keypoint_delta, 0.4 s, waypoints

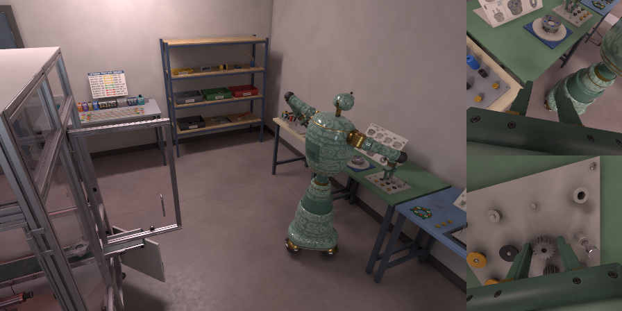R 1315 1323 1986, -1 100 0, 93 0 38, 43. L 765 1119 2535, 62 65 -45, -59 0 -81, 40. Base. Camera 2198, 0 49 87, 100 0 0

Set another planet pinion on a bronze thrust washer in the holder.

R500500500515500506487499495 L500500500 B500500500
